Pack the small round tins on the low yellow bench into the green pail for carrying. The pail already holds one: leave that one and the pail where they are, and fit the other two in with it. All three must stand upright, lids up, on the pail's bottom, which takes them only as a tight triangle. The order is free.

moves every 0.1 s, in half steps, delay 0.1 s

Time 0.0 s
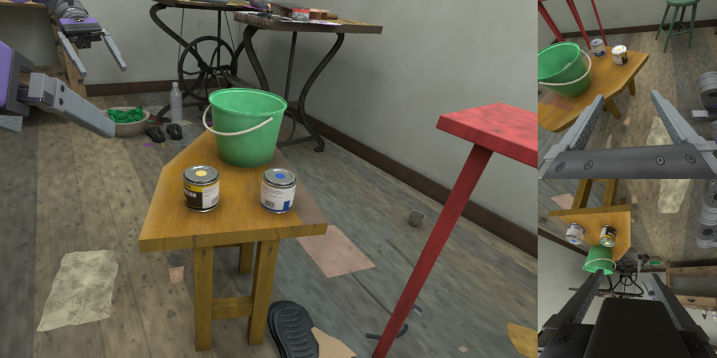C531 R452535327499560580400503497080e389430305 L410552442560557443428506430080e334443426

hold
R500506500 L500506500
R500518500e502516502 L500518500e502516500
R500532500e501532504 L500532500e502532500
R500544500e501546506 L500546500e502544498
R500552500e507550505 L500552500e506548503
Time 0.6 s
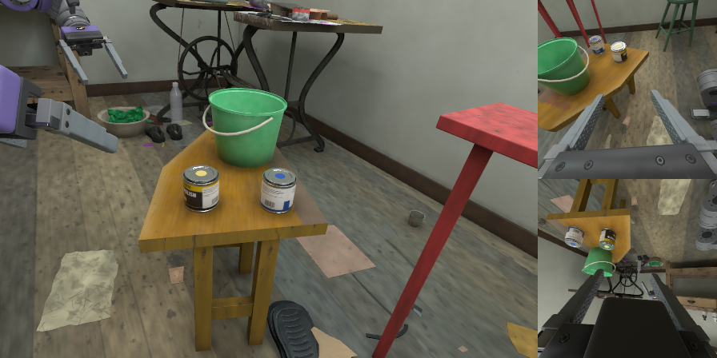C531 R452542327499560580400503497080e389436306 L410559442560557443428506430080e334450426

R502550500e507548505 L502548500e506546503
R502544500e503544509 L502544500e504542501
R500538500e501540508 L500538500e502538500
R500538502e501540508 L500540500e502538500
R500540500e503540507 L500540500e504538501
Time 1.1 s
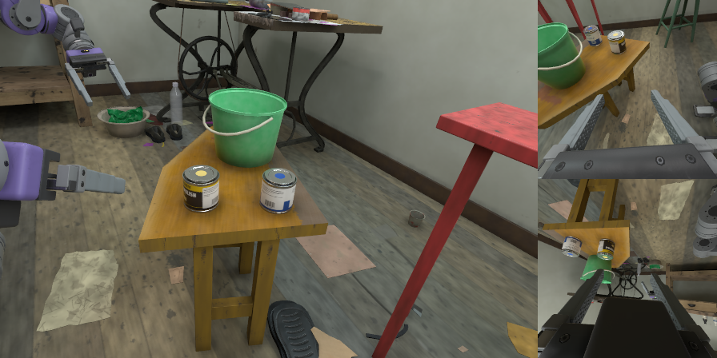C531 R452555327499560580400503497080e390449308 L410572442560557443428506430080e335462426

R500538500e503538505 L500538500e504534501
R498534500e503532505 L500532500e504530501
R498524500e499526504 L498524500e500524498
R500512498e497516504 L498512500
hold
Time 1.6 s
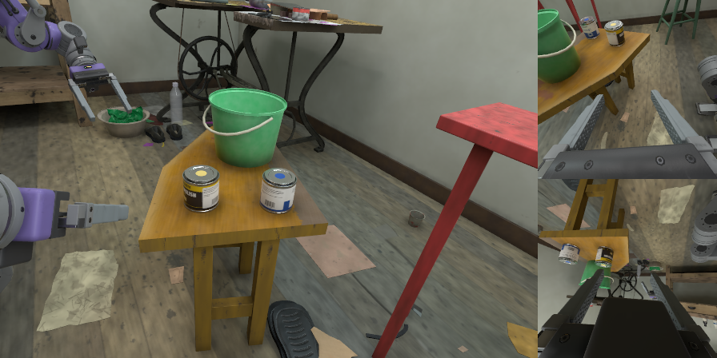C531 R452562327499560580400503497080e391457309 L410579442560557443428506430080e336469426

hold
hold
hold
R510502512496494489500
R522504526492488478500
R533504541485480469500
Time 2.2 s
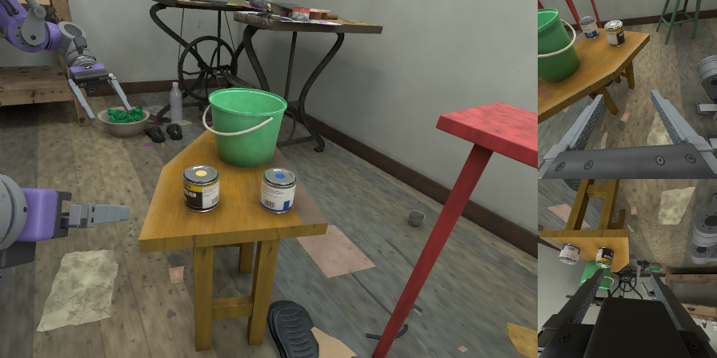C531 R454563328500561579401508494080e390456311 L410579442560557443428506430080e336469426

R544506551481474460500
R551508558480470456500
R552506560478468453500
R552506560478466455500
R553506558476464455500
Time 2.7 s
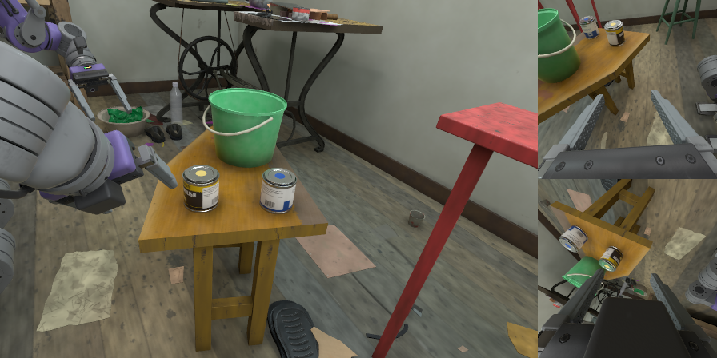C531 R466564343507574567417541463080e386455318 L410579442560557443428506430080e336469426

R554506559475464457500
R554506561475462459500
R554506561473462461500
R553506558472460462500
R553504558470460464500
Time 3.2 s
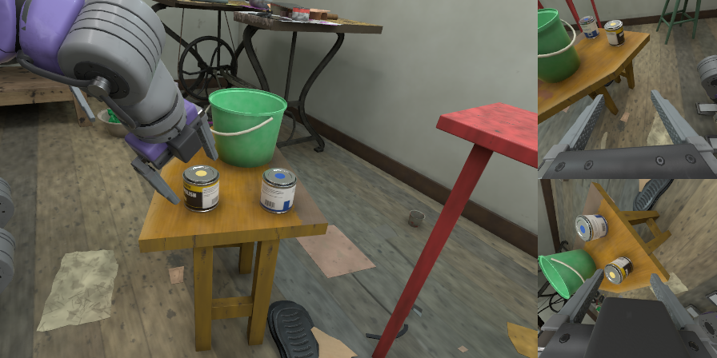C531 R482566360516585551457552427080e388456324 L410579442560557443428506430080e336469426

R554504559470460466500
R554504561469458468500
R552504560469456470500
R553504558468456472500
R553504558466458474500
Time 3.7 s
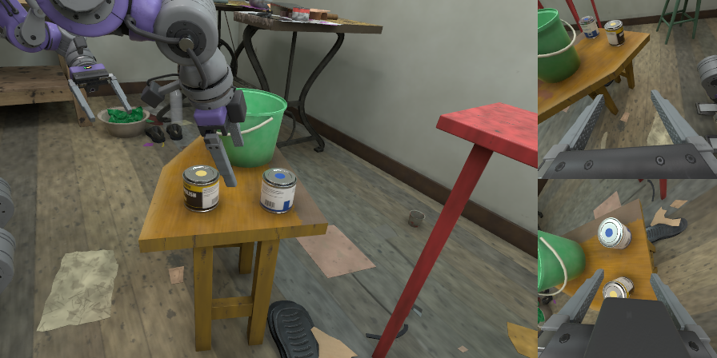C531 R496567376525591533506532406080e394463331 L410579442560557443428506430080e336469426

R549504556467460478500
R544504551471462483500
R536502539476470486500
R524500527484480489500
R512500512
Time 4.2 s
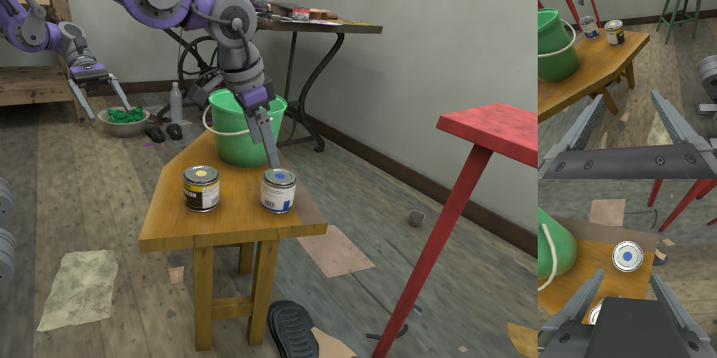C531 R508568389532593518542503409080e400472339 L410579442560557443428506430080e336469426

R503500505498498498500
R500500500
hold
R502504498
R508524501
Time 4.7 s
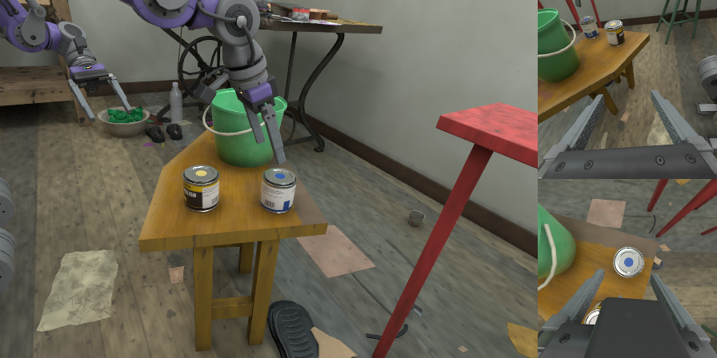C531 R509568390534593517544500410080e401472339 L410579442560557443428506430080e336469426

R516544503
R519554506
R519554506
R517546507
R513540506
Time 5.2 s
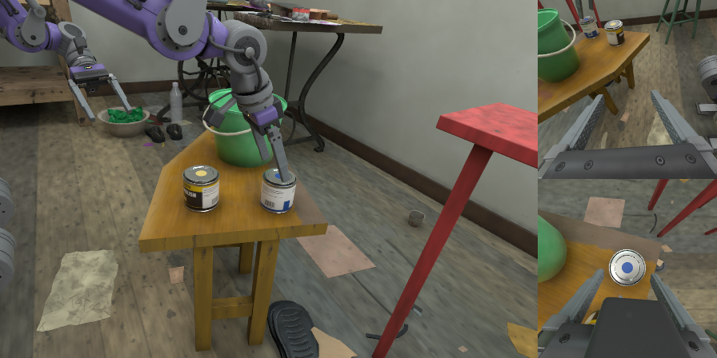C531 R514581391534593517544500410080e407481342 L410579442560557443428506430080e336469426

R511536506
R511530506
R508518503
hold
hold
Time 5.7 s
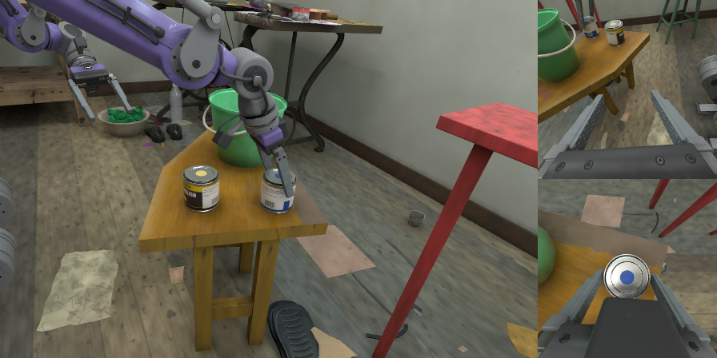C531 R516588393534593517544500410080e410487343 L410579442560557443428506430080e336469426

R500500500500500500460
R500500500500500500460
R500500500500500500460
R500500500500500500490
R500500500500500500490
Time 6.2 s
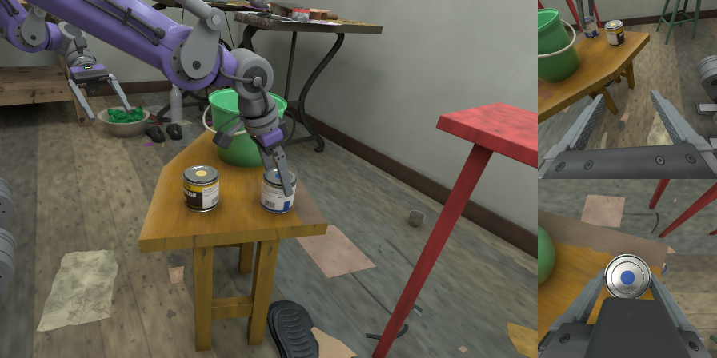C531 R516588393534593517544500410071e410487343 L410579442560557443428506430080e336469426

R500500500500500500490
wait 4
R500478502
R497454506500498500500
R493432517500494498500
R490416531500488498500
R487410540501484496500
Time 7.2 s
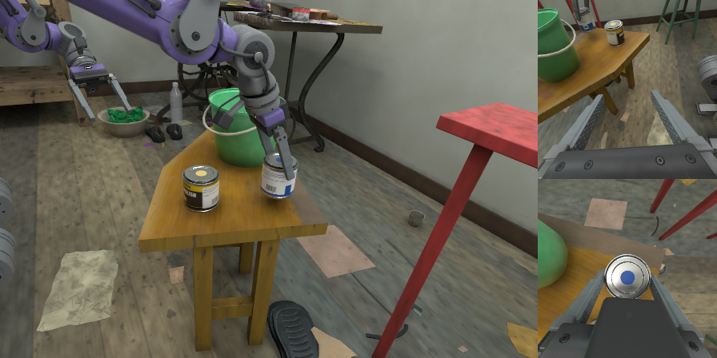C531 R515574397533593518548500412071e406481343 L410579442560557443428506430080e336469426

R486410546501482494500
R483410550501480494500
R483410550501480494500
R483412552501480494500
R481418560501478494500
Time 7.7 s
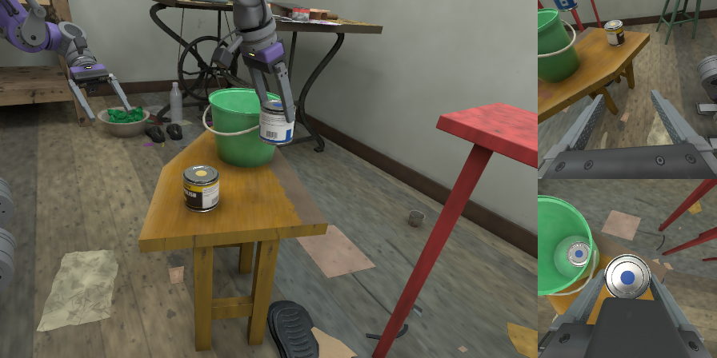C531 R511550410534591525564497423071e401475344 L410579442560557443428506430080e336469426

R477430569501478492500
R473444581501476492500
R470464588501476492500
R469484594502478490500
R469502596502478490500
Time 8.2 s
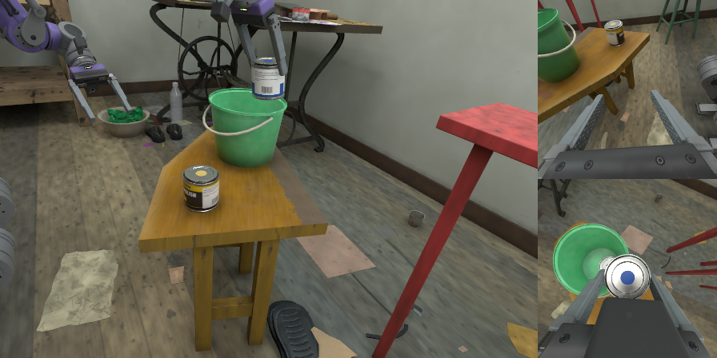C531 R503537433534588533579492439071e399478351 L410579442560557443428506430080e336469426

R469516596501480492500
R470522590501482492500
R471520582501482492500
R476516565501486494500
R484512546501492496500
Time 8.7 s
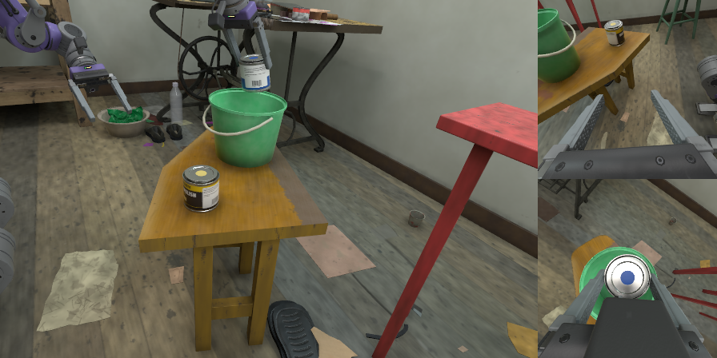C531 R496543456534586539587487453071e400490361 L410579442560557443428506430080e336469426

R492504523500496498500
hold
R500498500
hold
R500502500
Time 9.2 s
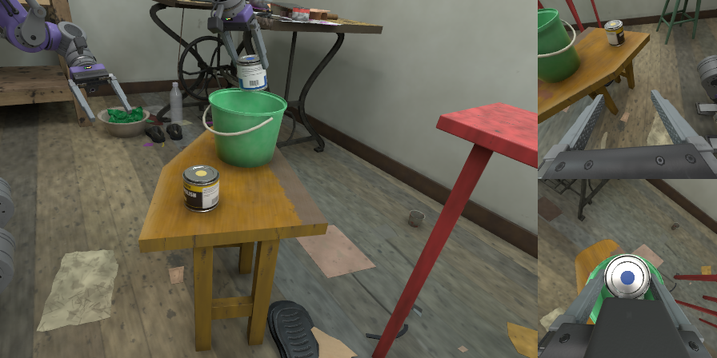C531 R495544459534585539588486455071e400493363 L410579442560557443428506430080e336469426

R498524498500498500500
R498548498498496502500
R500566500495494503500
R500574500495496505500
R500570500495498503500
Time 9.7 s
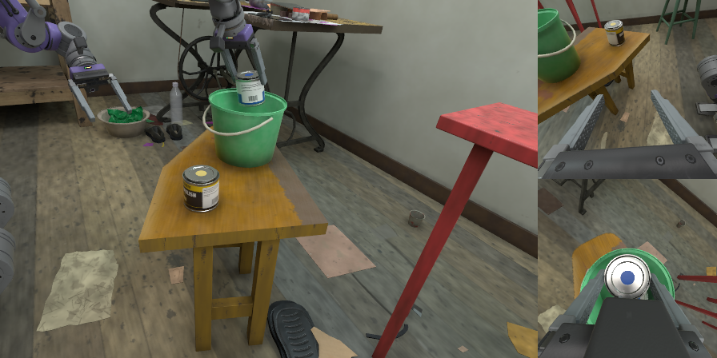C531 R495558459530587538590487458071e401496363 L410579442560557443428506430080e336469426

R502562500498498502500
R502556502498498502500
R502552500
R500550500
R500550498
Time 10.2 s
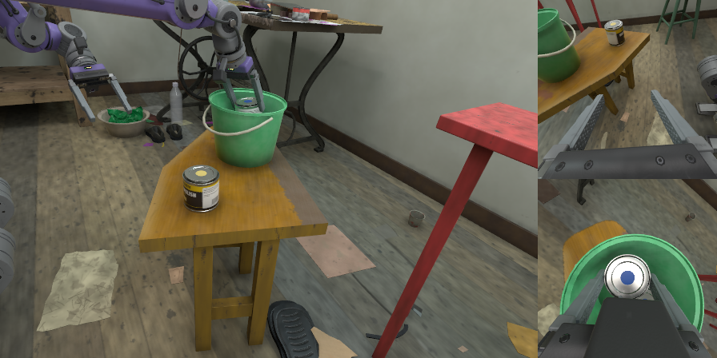C531 R495574460529588537590488459071e403503365 L410579442560557443428506430080e336469426

R500544498
R501538496
R501532496
R505524497
R507514497
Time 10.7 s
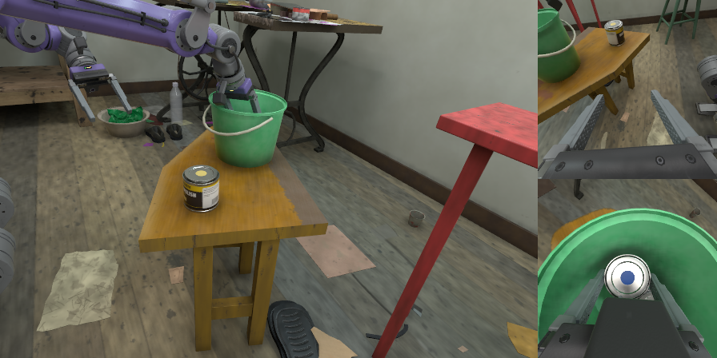C531 R496585459529588537590488459071e404507365 L410579442560557443428506430080e336469426

R508506499
R506500499
hold
hold
R500500500500500498510
hold
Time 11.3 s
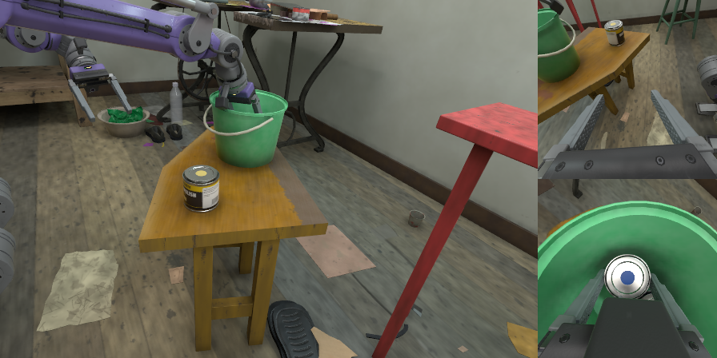C531 R497586459529588537590488459071e405509366 L410579442560557443428506430080e336469426

hold
hold
R500496500
R497480495
R494458491
